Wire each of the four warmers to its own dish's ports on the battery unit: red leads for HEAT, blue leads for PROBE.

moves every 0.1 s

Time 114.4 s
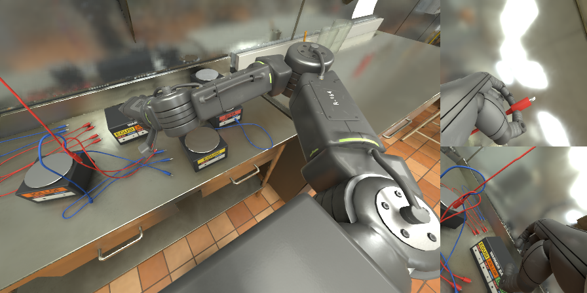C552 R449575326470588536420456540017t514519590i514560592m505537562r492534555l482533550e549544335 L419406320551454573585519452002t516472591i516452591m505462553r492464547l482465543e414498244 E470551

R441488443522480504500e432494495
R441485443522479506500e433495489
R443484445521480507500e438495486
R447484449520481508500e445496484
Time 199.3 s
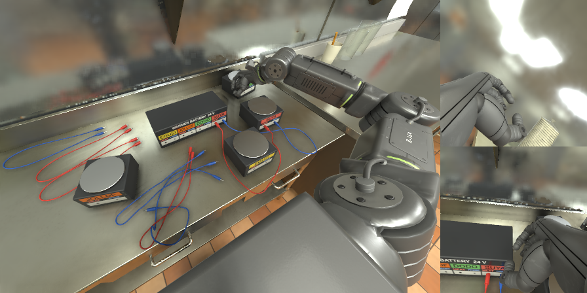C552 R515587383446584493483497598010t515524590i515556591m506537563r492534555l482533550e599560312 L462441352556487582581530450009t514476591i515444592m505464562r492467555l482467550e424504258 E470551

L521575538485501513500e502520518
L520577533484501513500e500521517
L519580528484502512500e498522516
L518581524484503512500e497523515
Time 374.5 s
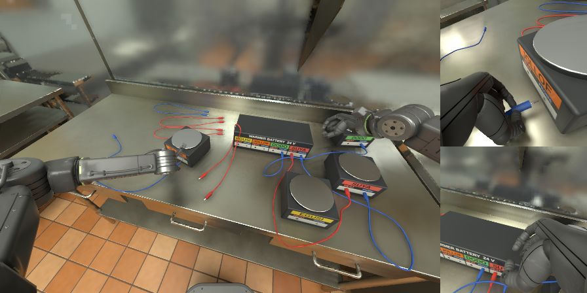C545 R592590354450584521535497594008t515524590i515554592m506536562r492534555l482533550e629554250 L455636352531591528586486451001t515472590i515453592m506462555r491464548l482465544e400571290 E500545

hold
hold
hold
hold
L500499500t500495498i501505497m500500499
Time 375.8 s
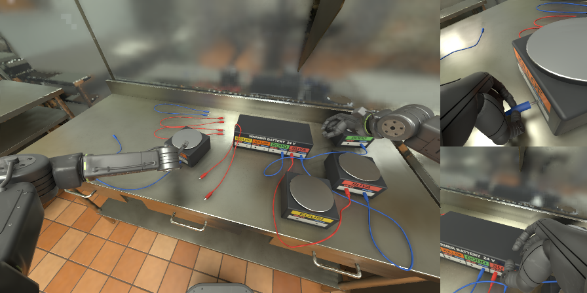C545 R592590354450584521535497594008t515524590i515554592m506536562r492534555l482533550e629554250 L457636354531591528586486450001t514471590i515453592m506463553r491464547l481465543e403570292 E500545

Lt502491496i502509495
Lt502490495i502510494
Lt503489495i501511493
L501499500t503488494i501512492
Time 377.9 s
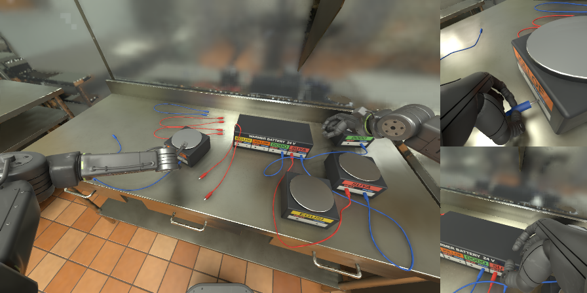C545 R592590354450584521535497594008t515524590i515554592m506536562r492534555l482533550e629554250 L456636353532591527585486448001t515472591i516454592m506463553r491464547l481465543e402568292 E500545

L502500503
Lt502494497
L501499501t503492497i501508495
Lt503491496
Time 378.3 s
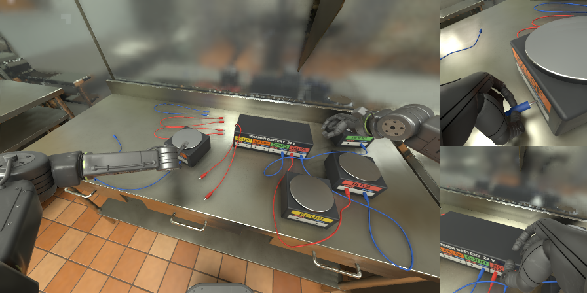C545 R592590354450584521535497594008t515524590i515554592m506536562r492534555l482533550e629554251 L457636354532591527584486448001t514471590i517454592m506463553r491464547l481465543e403568293 E500545

Lt503490496i501510494
Lt504489495i501511493
L501499500t504488494i501512492
L498499497
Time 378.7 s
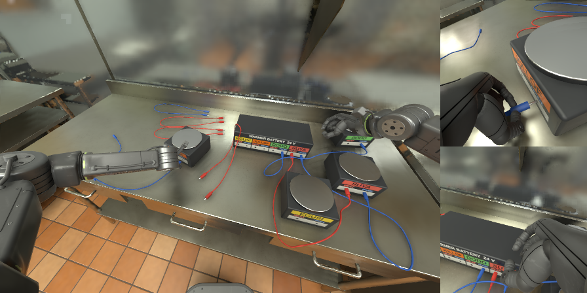C545 R592590354450584521535497594008t515524590i515554592m506536562r492534555l482533550e629554250 L457636354532591527584486448001t514471590i516454592m506463553r491464547l481465543e402568293 E500545

L496499495
L497497494499497501500
L500496494498495501500t502491497i501508495e505494505
L501495495t501494498i500506497e506493506
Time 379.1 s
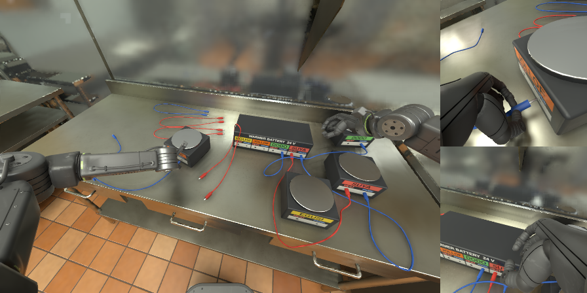C545 R592590354450584521535497594008t515524590i515554592m506536562r492534555l482533550e629554250 L456635353531591527586486450001t515471590i516454592m506463553r491464547l481465543e402568292 E500545

L501497497499497501500
hold
hold
hold
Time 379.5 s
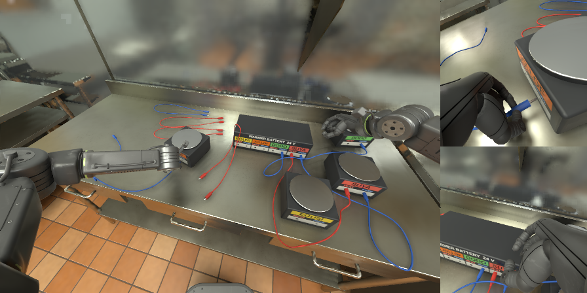C545 R592590354450584521535497594008t515524590i515554592m506536562r492534555l482533550e629554250 L456635352529592527587486453001t515471591i515454592m506463553r491464547l481465543e403567293 E500545

hold
hold
L499499499501504500500
L498499499501508500500
L498499499501511499500
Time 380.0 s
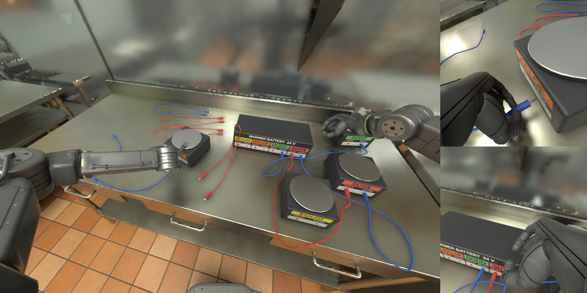C545 R592590354450584521535497594008t515524590i515554592m506536562r492534555l482533550e629554250 L456635352530592526585487448001t515471591i515454592m506463553r491464547l481465543e402566292 E500545

L498499498501511499500
L499499498501509499500
hold
hold
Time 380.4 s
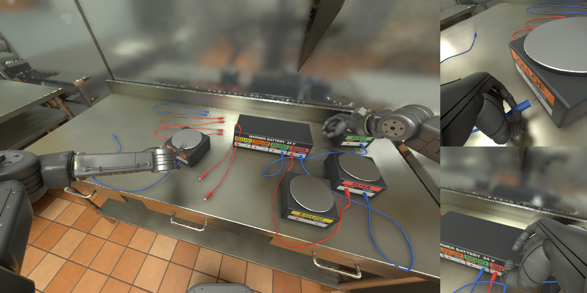C545 R592590354450584521535497594008t515524590i515554592m506536562r492534555l482533550e629554250 L456635352533591524580486441001t515471591i515454592m506463553r491464547l481465543e400566291 E500545

hold
hold
L500501501
L500502502
L501502503
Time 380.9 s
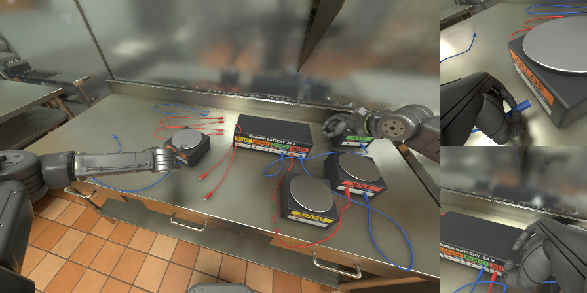C545 R592590354450584521535497594008t515524590i515554592m506536562r492534555l482533550e629554250 L456635353533591524579486441001t515471591i515454592m506463553r491464547l481465543e400566291 E500545

hold
L502500503
L502499503
hold
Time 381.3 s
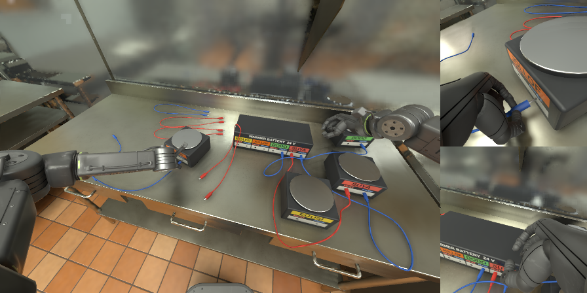C545 R592590354450584521535497594008t515524590i515554592m506536562r492534555l482533550e629554250 L457636354533591524579486441001t515471591i515454592m506463553r491464547l481465543e401567291 E500545

Li501507496
Lt502493497i502508495
Lt502492497i502509494
Lt502490496i502510493
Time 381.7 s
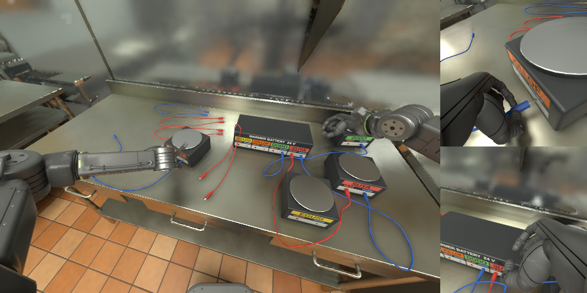C545 R592590354450584521535497594008t515524590i515554592m506536562r492534555l482533550e629554250 L457636354533591524579486441001t515471591i516453592m506463553r491464547l481465543e401567292 E500545

Lt502489495i502511492
Lt502488494i502512491
Li502513490
L502499501500497500500t504481489i505518486r500500501
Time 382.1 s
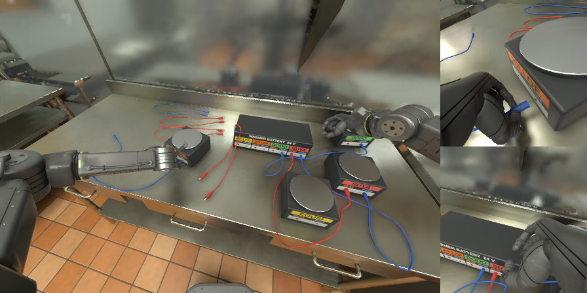C545 R592590354450584521535497594008t515524590i515554592m506536562r492534555l482533550e629554250 L457636354533591524579486441000t514471591i515454592m506463553r491464547l481465543e401567292 E500545

L503500502501494500500t504479487i505520483
L504500503501494500500t504478487
L505500505
L506499506r500500499
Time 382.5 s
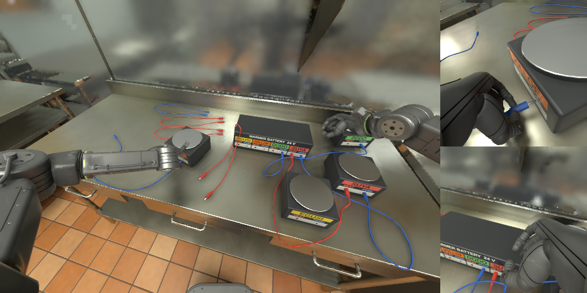C545 R592590354450584521535497594008t515524590i515554592m506536562r492534555l482533550e629554251 L458636355532591526583487445000t512470590i515453592m506463553r491464548l481465543e403567293 E500545

L506499506
L506499506
hold
Lt507479486i505521483
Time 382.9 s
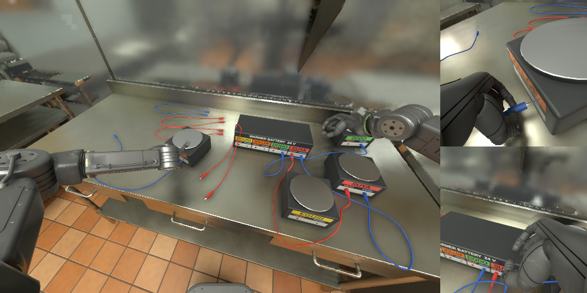C545 R592590355450584521535497594008t515524590i515554592m506536562r492534555l482533550e630554251 L458636356532591526583487446000t511470590i515453592m506463553r491464547l481465543e404568294 E500545

hold
L505499504500500500500
hold
hold
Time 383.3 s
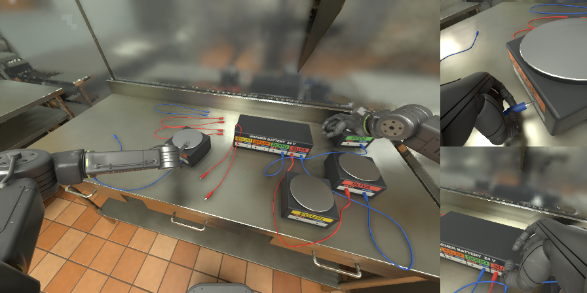C545 R592590355450584521535497594008t515524590i515554592m506536562r492534555l482533550e630554251 L458636356532591526583486446000t510469590i515453592m506463553r491464547l481465543e404568294 E500545

L505498503499495501500e510497508
L505498503498491501500e513492511
L506498504497491502500e516491513
L507499505e514492511
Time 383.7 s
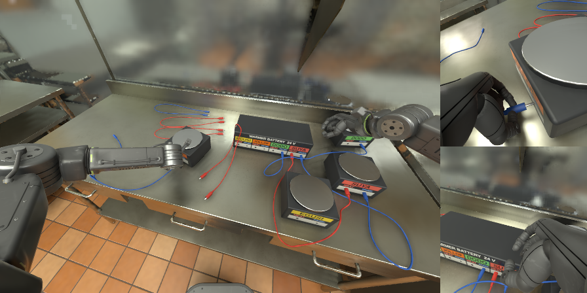C545 R592590355450584521535497594008t515524590i515554592m506536562r492534555l482533550e629554251 L458636356529592526587486452000t509469590i515453592m506463553r491464547l481465543e406566296 E500545

L508499507e513492510
L508499508e512492509
L508498507
hold
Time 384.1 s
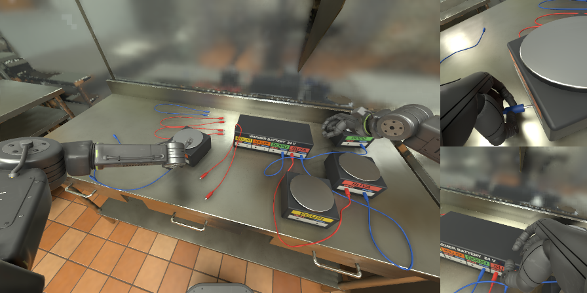C545 R592590354450584521535497594008t515524590i515554592m506536562r492534555l482533550e630554251 L459636357528592526588486454000t507468589i516453592m506463553r491464547l481465543e409564298 E500545

hold
hold
hold
hold
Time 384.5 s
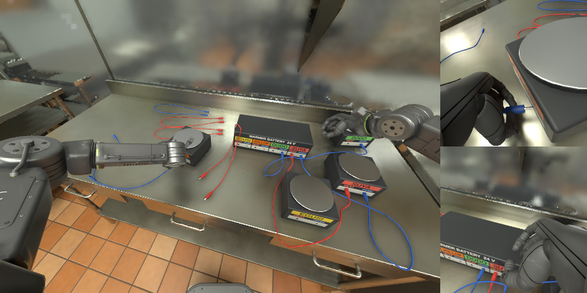C545 R592590354450584521535497594008t515524590i515554592m506536562r492534555l482533550e629554251 L460636357528592526588486454000t507468589i516454592m506463553r491464547l481465543e409563298 E500545

hold
hold
hold
L496499494
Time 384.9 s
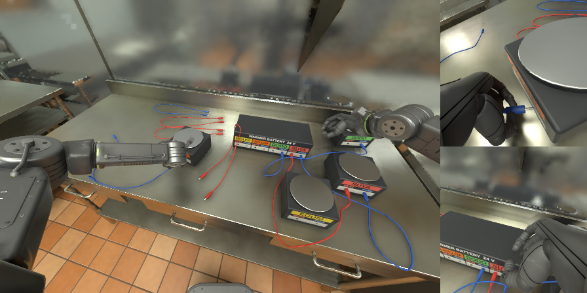C545 R592590354450584521535497594008t515524590i515554592m506536562r492534555l482533550e629554250 L460636357528592526588487454000t507469590i516454592m506463553r491464547l481465543e409563298 E500545

L491500489i504520485
L490500488
Lt509484490i503516489
Lt508488493i502512492m500499499r500499499l500499499
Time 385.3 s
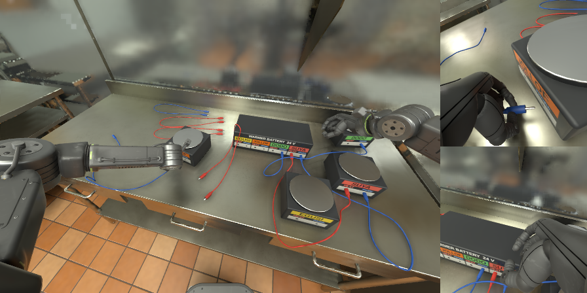C545 R592590354450584521535497594008t515524590i515554592m506536562r492534555l482533550e629554250 L457636354528592526588487454000t508469590i516454592m506462553r491464547l481465543e406563296 E500545

Lt508491495i502509494
hold
Ll501500500
hold
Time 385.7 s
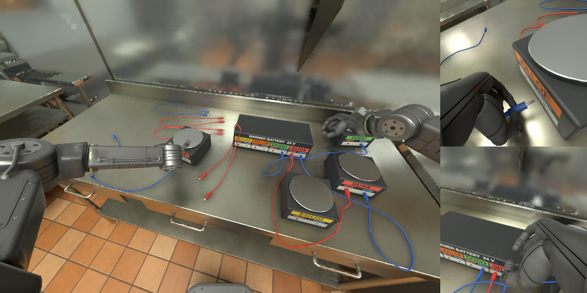C545 R592590354450584521535497594008t515524590i515554592m506536562r492534555l482533550e629554250 L457636354528592526588487454001t512471590i515454592m506462552r491463546l481464542e406563296 E500545

hold
L498499497t502489494i502510494m500501501r500501501
L497500496
L497501496501503499500
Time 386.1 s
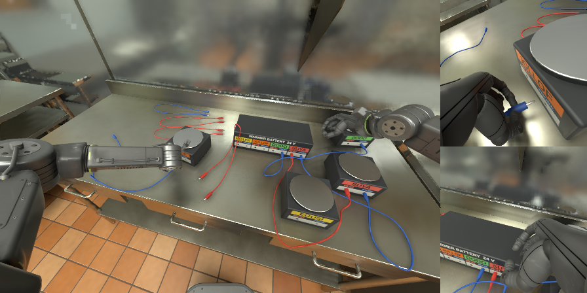C545 R592590354450584521535497594008t515524590i515554592m506536562r492534555l482533550e629554250 L457636354528592526588487454000t512471590i517454592m506462553r492464547l482464542e406563296 E500545

L497502497502505498500
L498501498502506498500
L498501499502504499500
L499500499
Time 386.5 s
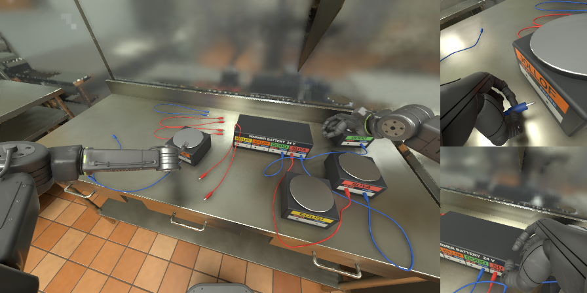C545 R592590354450584521535497594008t515524590i515554592m506536562r492534555l482533550e629554250 L457636353531592526585486449000t512471590i517454592m506463553r492464547l482464542e404563294 E500545

hold
hold
L500499499497497502500
L500498499494494504500e514492511
L501498499491491505500e521485516
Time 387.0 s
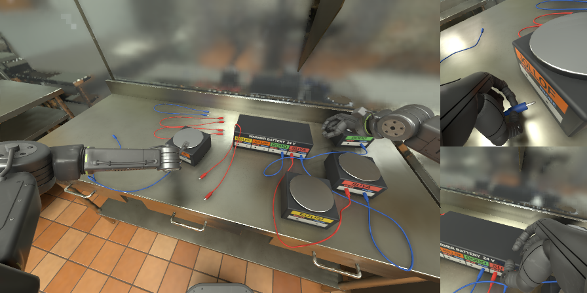C545 R592590354450584521535497594008t515524590i515554592m506536562r492534555l482533550e629554250 L457636353530592526585486450000t512471590i517454592m506463553r492464547l482464542e405563295 E500545

L500498500491490506500e525482518
L501498499493493505500t503487493i501512493l500500501
L500498499496496503500t503485491i501514491
Lt503486492i502513491
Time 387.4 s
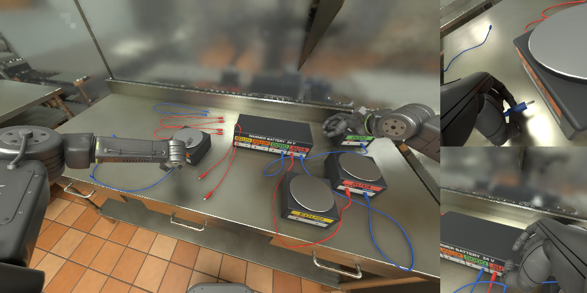C545 R592590354450584521535497594008t515524590i515554592m506536562r492534555l482533550e629554250 L457636353522596519590488459000t511470590i515454592m506463553r492464547l482464543e411558299 E500545

Lt502489495i502510494
L498499499
hold
hold
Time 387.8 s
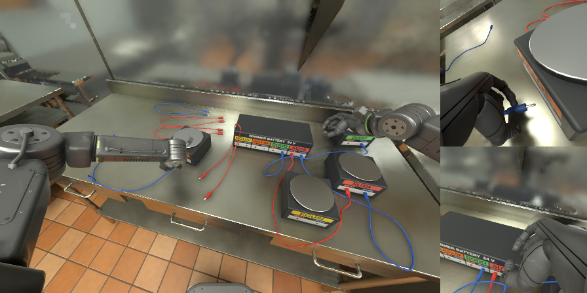C545 R592590354450584521535497594008t515524590i515554592m506536562r492534555l482533550e629554250 L457636353521596519591488460000t510470590i518454593m506463553r492464547l481464543e411558299 E500545

hold
hold
L499500499500495500500e507497504
L500500499499491501500e514490508
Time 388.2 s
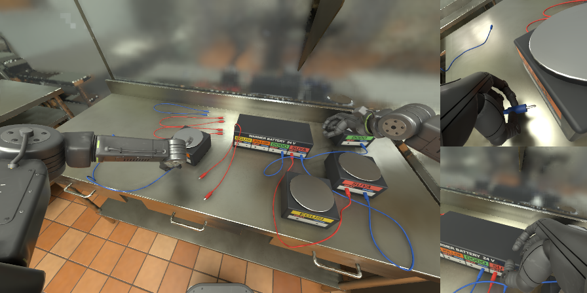C545 R592590354450584521535497594008t515524590i515554592m506536562r492534555l482533550e629554250 L457635353521596519591488460000t509470590i518454592m506463553r492464547l481464543e411557300 E500545

L500500499499488501500e518488510
L500499499499487501500e518489510
L500499499499490501500
hold
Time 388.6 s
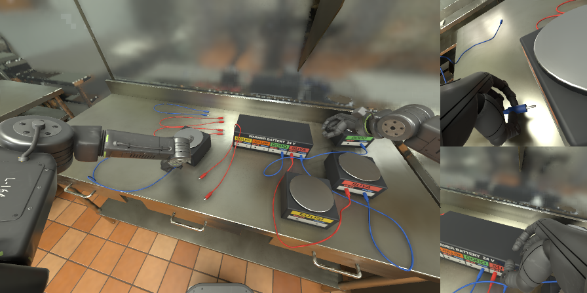C545 R592590354450584521535497594008t515524590i515554592m506536562r492534555l482533550e629554250 L457636353518596521596488473000t509470590i518454592m506463553r492464547l481464543e416555302 E500545

L499499499
hold
hold
hold
L500500500501500499500t504491495i499508495
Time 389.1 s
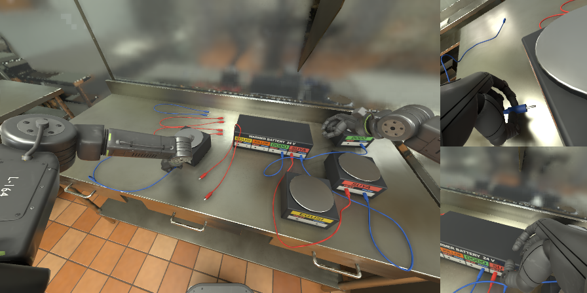C545 R592590354450584521535497594008t515524590i515554592m506536562r492534555l482533550e629554250 L457636353517596520596488475000t509470590i518454592m506463553r492464547l481464543e417554303 E500545

L500500501t504492496i499507496
L500500502501499499500t504493496
L500499503
L501499503t503493496
